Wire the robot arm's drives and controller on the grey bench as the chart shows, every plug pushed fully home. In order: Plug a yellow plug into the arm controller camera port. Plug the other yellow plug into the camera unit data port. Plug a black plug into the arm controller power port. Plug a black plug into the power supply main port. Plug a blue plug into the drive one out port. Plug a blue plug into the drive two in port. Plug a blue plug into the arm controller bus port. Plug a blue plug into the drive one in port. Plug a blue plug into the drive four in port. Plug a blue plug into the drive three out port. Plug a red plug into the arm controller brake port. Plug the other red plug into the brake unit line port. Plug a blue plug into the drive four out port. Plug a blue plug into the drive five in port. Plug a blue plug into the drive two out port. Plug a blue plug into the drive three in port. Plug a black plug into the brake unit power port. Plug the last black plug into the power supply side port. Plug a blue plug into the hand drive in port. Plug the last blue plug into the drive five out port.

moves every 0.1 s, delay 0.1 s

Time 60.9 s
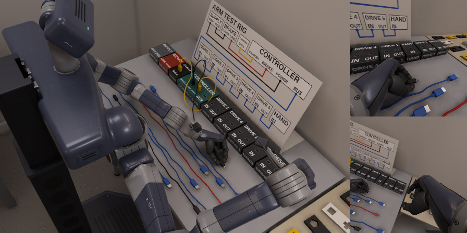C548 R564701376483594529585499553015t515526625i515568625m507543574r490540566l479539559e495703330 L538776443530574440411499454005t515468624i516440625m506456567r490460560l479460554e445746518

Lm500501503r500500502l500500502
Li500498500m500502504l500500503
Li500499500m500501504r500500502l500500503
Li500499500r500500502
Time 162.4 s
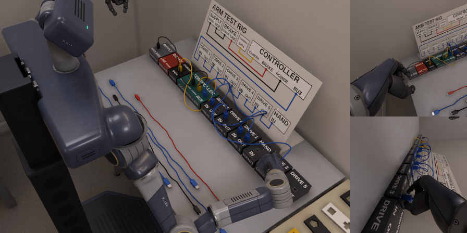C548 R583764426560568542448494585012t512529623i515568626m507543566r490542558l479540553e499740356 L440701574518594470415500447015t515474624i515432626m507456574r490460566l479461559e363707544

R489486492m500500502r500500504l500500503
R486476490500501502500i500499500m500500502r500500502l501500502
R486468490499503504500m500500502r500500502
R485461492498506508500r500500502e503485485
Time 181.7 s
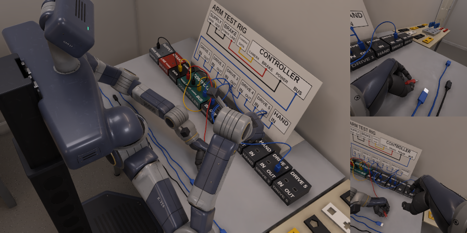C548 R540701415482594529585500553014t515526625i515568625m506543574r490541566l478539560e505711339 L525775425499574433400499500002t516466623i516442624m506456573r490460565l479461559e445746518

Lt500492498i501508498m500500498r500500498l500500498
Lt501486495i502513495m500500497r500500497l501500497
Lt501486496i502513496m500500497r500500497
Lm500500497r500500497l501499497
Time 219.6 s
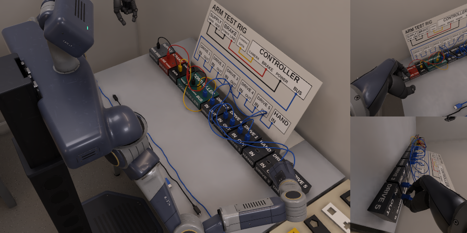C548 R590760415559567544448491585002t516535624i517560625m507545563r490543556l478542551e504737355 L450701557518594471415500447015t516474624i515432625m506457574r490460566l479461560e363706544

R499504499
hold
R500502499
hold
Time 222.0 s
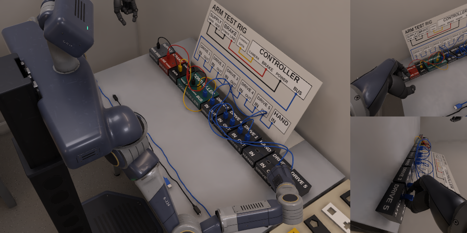C548 R590765415561566543447494585004t510535623i515565626m507545563r490543556l478542551e502738355 L450701557518594471415500447015t516474624i515432625m506457574r490460566l479461560e363706544

Rt504490501m500499506r500499504l500499503
Rt504492501m500499509r500498507l501498505
Rt502497501i500499500l501500503
Rm500500505r500500504l500500503
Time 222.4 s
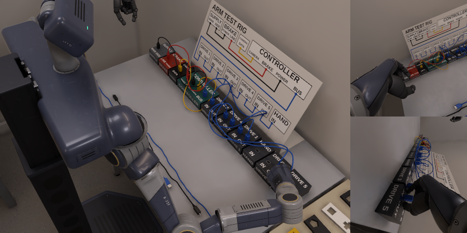C548 R590765416561566543447494584015t514526624i515569626m507543569r490541561l478540555e502738355 L450701557518594471415500447015t516474624i515432625m506457574r490460566l479461560e363706544

R499499500t501500500i500499499r500500502l500500502
Rt502500500r500500502
Rt501500500l501500501
Rr500500501l501500501
R496496497
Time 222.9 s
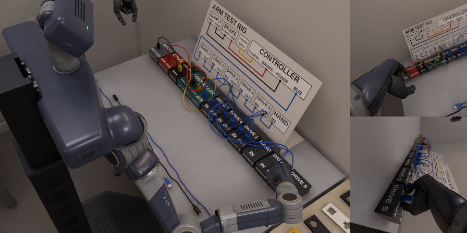C548 R590765416561566543447494585015t514526624i515568625m507543574r490540565l478540558e502738355 L450701557518594471415500447015t516474624i515432625m506457574r490460566l479461560e363706544

R491488493l500499501
R487478490499500501500
R485468490498502504500
R485461491497505508500e500484483
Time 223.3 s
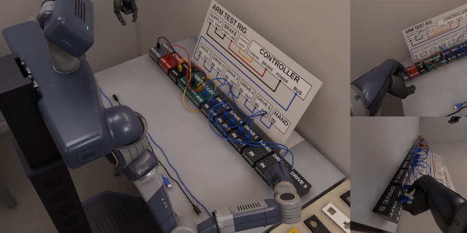C548 R587760413561567543447494585015t515526624i515568625m507543574r490540566l479539559e500738353 L450701557518594471415500447015t516474624i515432625m506457574r490460566l479461560e363706544

R484456494495508511500e505476481
R480456499493509513500e507474484
R476460505493510514500e508475487
R472467511494511514500e507478489
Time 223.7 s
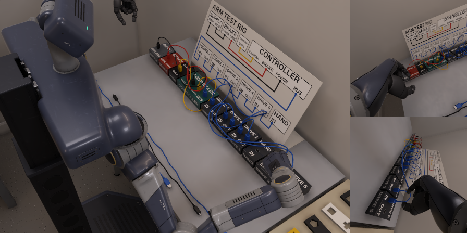C548 R579742410553579531457494590015t515526624i515568625m507543574r490540566l479539560e501729345 L450701557518594471415500447015t516474624i515432625m506457574r490460566l479461560e363706544

R469473516494511513500e507480492
R465480520495512513500e506483495
R461487525495512513500e507485497
R459494528495513512500e508487500 L499500499
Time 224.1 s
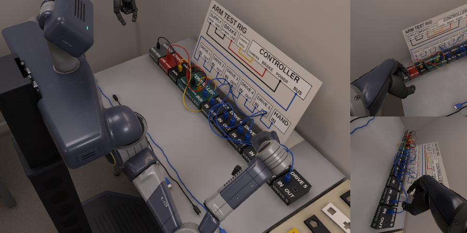C548 R565730417540591514475496597015t515526624i515568625m507543574r490540566l479539560e504720342 L450701557518594471415500447015t516474624i515432625m506457574r490460566l479461560e363706544

R458499530496513512500e510489503
R458502530497513512500e512490505
R457505530497514512500e514491507
R457507530498515511500e516493512
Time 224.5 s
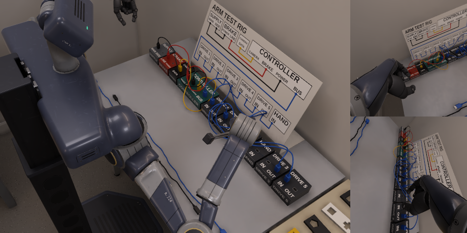C548 R546729429524597501495500600015t515526624i515568625m507543574r490540566l479539560e508715342 L450701557518594471415500447015t516474624i515432625m506457574r490460566l479461560e363706544

R457508529499515511500e517494515
R457508529500515511500e519496518
R457509529501516510500e520498522
R457510529503516510500e519501526
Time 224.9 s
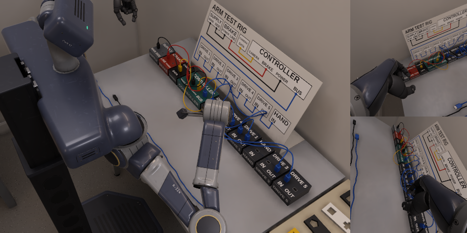C548 R526733443507600495517504598015t515526624i515568625m507543574r490540566l479539560e516711349 L450701557518594471415500447015t516474624i515432625m506457574r490460566l479461560e363706544

R457510528504515510500e519503529
R457511528505515510500
R458511527505516510500
R458511527506515510500
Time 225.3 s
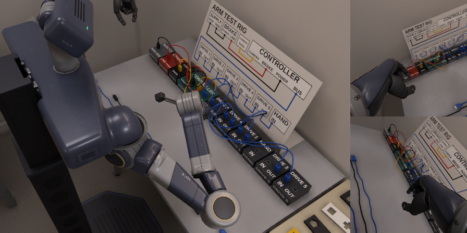C548 R507738456492600500539503592015t515526624i515568625m507543574r490540566l479539560e525713362 L450701557518594471415500447015t516474624i515432625m506457574r490460566l479461560e363706544

R457512527508514509500
R456512527509514509500
R457511527509514510500e498524551
R458511526510513510500e490524549
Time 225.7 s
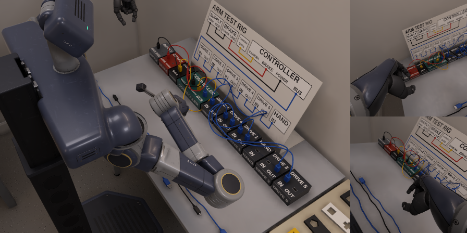C548 R487743469479597514558501581015t515526624i515568625m507543574r490540566l479539560e529722383 L450701557518594471415500447015t516474624i515432625m506457574r490460566l479461560e363706544

R458513526510513509500e484528547
R459514525511512509500e478530540
R462516524511511510500e474530529
R468521522512511510500e474529514
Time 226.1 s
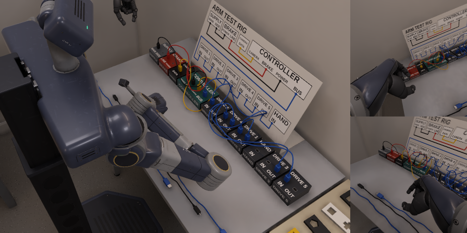C548 R468749482470590532573499569015t515526624i515568625m507543574r490540566l479539560e522734404 L450701557518594471415500447015t516474624i515432625m506457574r490460566l479461560e363706544

R476527519512511510500e476526498
R482533516510509509500e482521489
R488538514508506506500e487514488
R493530509505503503500e492508491
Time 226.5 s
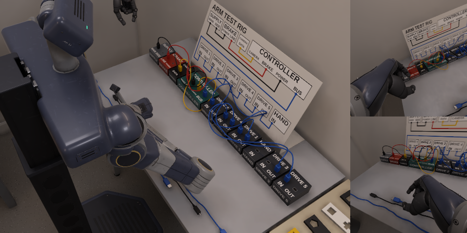C548 R456760492464578551582501557015t515526624i515568625m507543574r490540566l479539560e511745406 L450701557518594471415500447015t516474624i515432625m506457574r490460566l479461560e363706544

R498514503e497503496
hold
hold
R501499499
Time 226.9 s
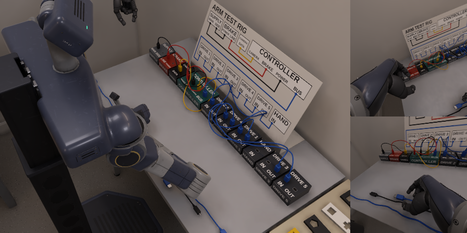C548 R454769495463575555584501554015t515526624i515568625m507543574r490540566l479539560e509747404 L450701557518594471415500447015t516474624i515432625m506457574r490460566l479461560e363706544

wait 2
R501500499
R502500499
R501499499
hold
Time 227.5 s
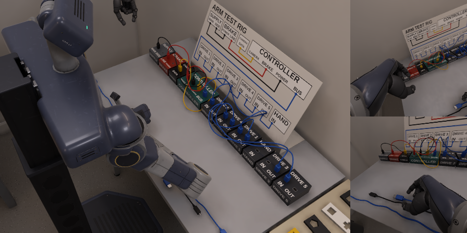C548 R455769495463575555584501554015t515526624i515568625m507543574r490540566l479539560e510747403 L450701557518594471415500447015t516474624i515432625m506457574r490460566l479461560e363706544

hold
R495504508500500501500
R492509517t500506499i500496499m499500499l500500499
R492511516t500501500i500501500m499500500l501500500
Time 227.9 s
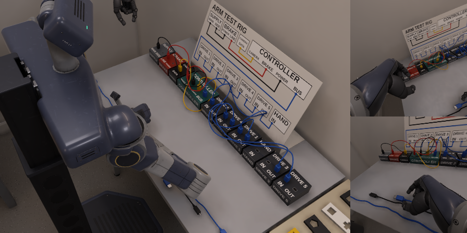C548 R454769497463575555584501554015t515526624i515568625m507543574r490540566l479539560e509748404 L450701557518594471415500447015t516474624i515432625m506457574r490460566l479461560e363706544

R494510511t501506499i501495499m500500499r500500499l500500499
R497510505t500501501i500500501m500500501r500500501l500500501e498501503
R499509500t500503501i500498501e501499500
R500506498t499502501i499498501
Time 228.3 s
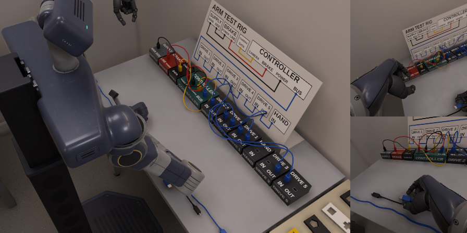C548 R451774503463575555584502555008t515530624i516565625m506543574r490540566l478539559e505750408 L450701557518594471415500447015t516474624i515432625m506457574r490460566l479461560e363706544

Rt500505500i500495500
Rt499506500i500494500r500500499
Rt499506500i500494500
Rt500510497i501491497m500500499l501500499
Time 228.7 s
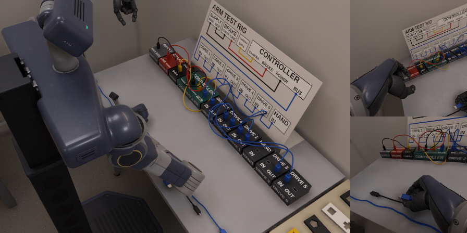C548 R451776502463574555584502554004t516533625i515562626m506543574r490540567l478539560e505750407 L450701557518594471415500447015t516474624i515432625m506457574r490460566l479461560e363706544

Rt502522492i504478492m500500497r500500497l501500497
Rt503533485i506469485
Rt503533485i506468485m500500497r500500497l501500497
Rm500500497r500500497l501501497
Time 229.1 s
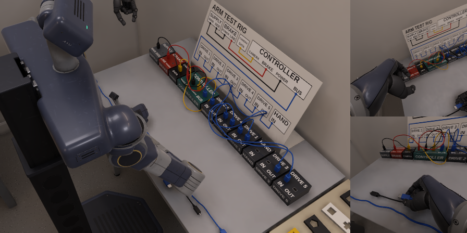C548 R451776502463574555584502554001t516535625i516560626m506543572r490540564l479539558e505750407 L450701557518594471415500447015t516474624i515432625m506457574r490460566l479461560e363706544

Rm500500497
R500497499m500500497r500500497l500500498
R500486499m500500497l500500498
R501474498m500500497r500501497l500500498
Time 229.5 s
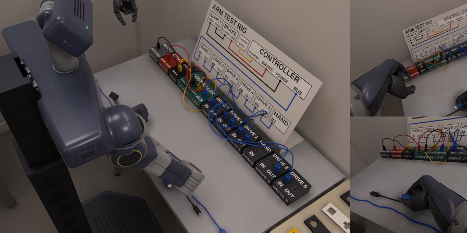C548 R451775502463574555584502554001t515535625i516560626m506544569r490540560l479540555e505750407 L450701557518594471415500447015t516474624i515432625m506457574r490460566l479461560e363706544

R502465496497497497500e506492516
R503460495493494494500m500500497r500501498l500501498e509486528
R503458495491492492500e509481535
R503458495489491490500e509475540
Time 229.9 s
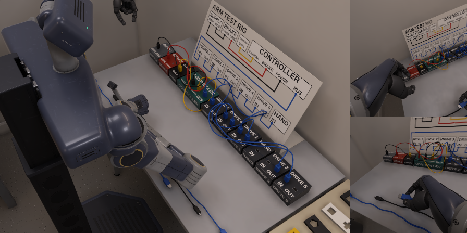C548 R453761501464579550582501558001t515535625i516560626m506544565r490541558l479540552e507747414 L450701557518594471415500447015t516474624i515432625m506457574r490460566l479461560e363706544

R503458494489489490500m500501498r499501499l500501499e509469540
R504459494489489490500e508466537
R507463495490488490500e508466529
R511468496490487491500r500502499e510468520
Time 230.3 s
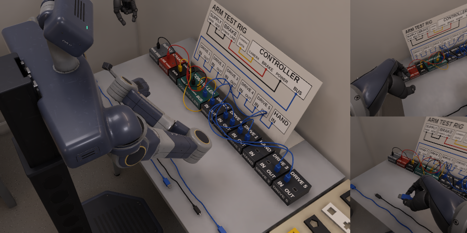C548 R455743498471591530572500570002t515535625i516560626m506545563r490542556l478541551e511734431 L450701557518594471415500447015t516474624i515432625m506457574r490460566l479461560e363706544

R517474496490487491500e515468510
R521478497491487491500e522461501
R527484498492487491500e527458490
R531490498493486491500e524467482
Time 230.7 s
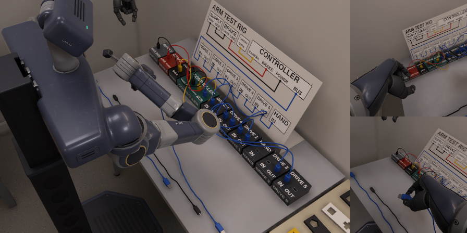C548 R462731497480597511556502583002t515535625i516560626m506545562r490543556l478541551e518718437 L450701557518594471415500447015t516474624i515432625m506457574r490460566l479461560e363706544

R535494499494486491500e520481477
R538497500495485491500
R540499500496485490500
R540499499497485490500
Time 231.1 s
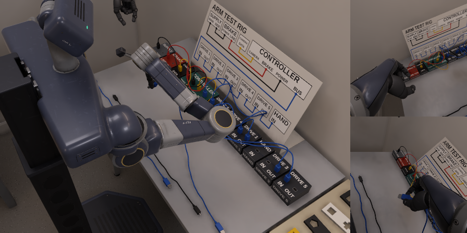C548 R478728496493600498537504593002t515535625i516560626m506545562r490543556l478541551e528708427 L450701557518594471415500447015t516474624i515432625m506457574r490460566l479461560e363706544

R539499498498485490500
R539499498500485489500
R539499498501485489500
R539499498501485489500
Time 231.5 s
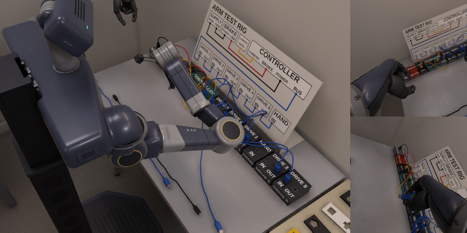C548 R497728496510599495515503599002t515535625i516560626m506545562r490543556l478541551e532707416 L450701557518594471415500447015t516474624i515432625m506457574r490460566l479461560e363706544

R540499498503485489500
R539500497504486488500
R537501497504486488500
R534503497505487488500
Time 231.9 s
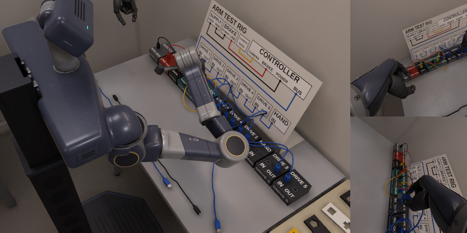C548 R515728496527596503493499600002t515535625i516560626m506545562r490543556l478541551e534709404 L450701557518594471415500447015t516474624i515432625m506457574r490460566l479461560e363706544

R530508497506488487500
R526513498506488487500
R521518498506488487500
R517522498507488487500
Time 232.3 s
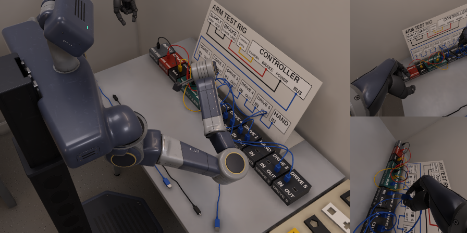C548 R530731496543589517473495596002t515535625i516560626m506545562r490543556l478541551e532715393 L450701557518594471415500447015t516474624i515432625m506457574r490460566l479461560e363706544

R510529498507489486500
R505535498507490486500
R502537499507491487500e481526479
R502537500506493488500e482521483
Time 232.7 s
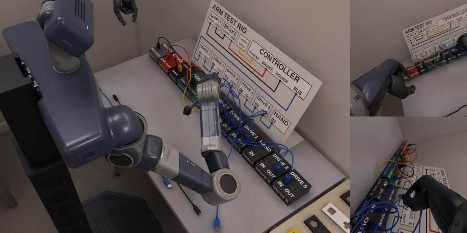C548 R536744496556576533456493590002t515535625i516560626m506545562r490543556l478541551e526727383 L450701557518594471415500447015t516474624i515432625m506457574r490460566l479461560e363706544

R504532501504496493500e487515491
R506524503e494508499
R505513502e499503502
Re500500501
